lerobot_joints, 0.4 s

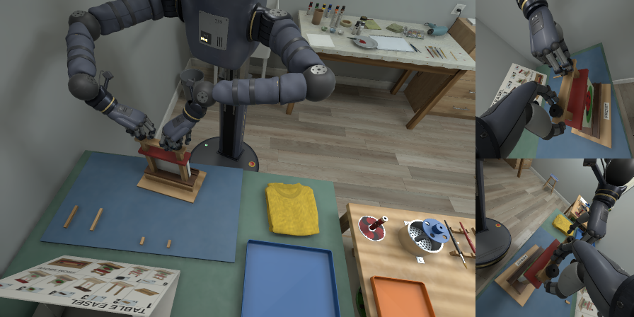R joints 85 28 -91 76 121 -71 -72, 538 -59 296, 0 0 -100, -38 92 0, 44, tips 15 18 124, 24 76 125, 6 76 125, -10 40 66, -21 39 60. L joints 92 43 -103 113 63 -48 40, 513 79 293, 0 0 -100, -76 65 0, 44, tips 15 -17 124, 24 -76 125, 7 -76 125, -10 -40 66, -21 -39 59. Torso joints 787. Base. Camera 920 458 922, -57 -22 -80, -43 90 6
{"right_j1.pos": 84.5, "right_j2.pos": 28.3, "right_j3.pos": -91.2, "right_j4.pos": 75.6, "right_j5.pos": 121.3, "right_j6.pos": -71.3, "right_j7.pos": -72.2, "right_grip.pos": 45, "right_thumb_x.pos": 14.6, "right_thumb_y.pos": 17.5, "right_thumb_z.pos": 123.9, "right_index_x.pos": 23.7, "right_index_y.pos": 75.8, "right_index_z.pos": 124.9, "right_middle_x.pos": 6.5, "right_middle_y.pos": 76.3, "right_middle_z.pos": 125.5, "right_ring_x.pos": -9.9, "right_ring_y.pos": 40.5, "right_ring_z.pos": 66.1, "right_little_x.pos": -21.1, "right_little_y.pos": 38.8, "right_little_z.pos": 59.8, "left_j1.pos": 92.1, "left_j2.pos": 43.3, "left_j3.pos": -103.4, "left_j4.pos": 113.4, "left_j5.pos": 63.3, "left_j6.pos": -47.8, "left_j7.pos": 40.5, "left_grip.pos": 46, "left_thumb_x.pos": 15.0, "left_thumb_y.pos": -17.3, "left_thumb_z.pos": 124.0, "left_index_x.pos": 24.0, "left_index_y.pos": -76.0, "left_index_z.pos": 125.3, "left_middle_x.pos": 6.8, "left_middle_y.pos": -76.3, "left_middle_z.pos": 125.3, "left_ring_x.pos": -9.9, "left_ring_y.pos": -40.2, "left_ring_z.pos": 66.0, "left_little_x.pos": -21.1, "left_little_y.pos": -39.1, "left_little_z.pos": 59.3, "t1.pos": 787.1, "forward.pos": 0.0, "left.pos": 0.0, "turn_left.pos": 0.0}

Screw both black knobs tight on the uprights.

{"right_j1.pos": 85.2, "right_j2.pos": 12.2, "right_j3.pos": -91.6, "right_j4.pos": 53.5, "right_j5.pos": 121.0, "right_j6.pos": -101.1, "right_j7.pos": -114.1, "right_grip.pos": 45, "right_thumb_x.pos": 14.7, "right_thumb_y.pos": 17.5, "right_thumb_z.pos": 123.9, "right_index_x.pos": 23.6, "right_index_y.pos": 75.1, "right_index_z.pos": 125.6, "right_middle_x.pos": 6.4, "right_middle_y.pos": 76.4, "right_middle_z.pos": 125.5, "right_ring_x.pos": -9.9, "right_ring_y.pos": 40.6, "right_ring_z.pos": 66.2, "right_little_x.pos": -20.9, "right_little_y.pos": 38.7, "right_little_z.pos": 59.8, "left_j1.pos": 83.9, "left_j2.pos": 33.4, "left_j3.pos": -93.9, "left_j4.pos": 116.2, "left_j5.pos": 45.2, "left_j6.pos": -85.3, "left_j7.pos": 91.1, "left_grip.pos": 46, "left_thumb_x.pos": 15.1, "left_thumb_y.pos": -16.6, "left_thumb_z.pos": 124.0, "left_index_x.pos": 23.9, "left_index_y.pos": -76.0, "left_index_z.pos": 125.2, "left_middle_x.pos": 6.8, "left_middle_y.pos": -76.8, "left_middle_z.pos": 125.2, "left_ring_x.pos": -9.9, "left_ring_y.pos": -40.3, "left_ring_z.pos": 65.9, "left_little_x.pos": -20.8, "left_little_y.pos": -39.0, "left_little_z.pos": 59.3, "t1.pos": 786.0, "forward.pos": 0.0, "left.pos": 0.0, "turn_left.pos": 0.0}
